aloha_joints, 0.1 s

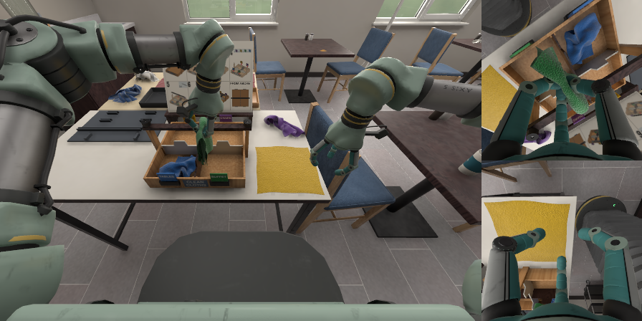R joints 109 55 -102 116 -113 107 57, 436 -273 155, 0 0 -100, -86 51 0, 59, tips 0 -38 147, 33 19 147, -32 18 147. L joints 111 19 -102 88 -118 122 113, 517 118 207, 0 24 -97, 1 97 24, 1, tips 0 12 144, 5 -3 142, -6 -4 142. Torso joints 352. Base. Head 0 48. Camera 105 -2 535, 67 0 -75, 0 -100 0
[1.938, 0.325, -1.781, 1.538, -2.062, 2.134, 1.980, 0.00, 0.000, 0.012, 0.144, 0.005, -0.003, 0.142, -0.006, -0.004, 0.142, 1.895, 0.954, -1.777, 2.022, -1.978, 1.870, 0.989, 0.42, 0.000, -0.038, 0.147, 0.033, 0.019, 0.147, -0.032, 0.018, 0.147, 0.352, 0.000, 0.000, 0.000, 0.000, 0.837]

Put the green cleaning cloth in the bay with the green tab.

[1.909, 0.327, -1.795, 1.531, -2.079, 2.115, 1.990, 0.03, 0.000, -0.003, 0.136, -0.012, 0.007, 0.130, 0.010, 0.006, 0.130, 1.895, 0.954, -1.777, 2.022, -1.978, 1.870, 0.989, 0.42, 0.000, -0.038, 0.147, 0.032, 0.019, 0.147, -0.033, 0.018, 0.147, 0.352, 0.000, 0.000, 0.000, -0.001, 0.837]
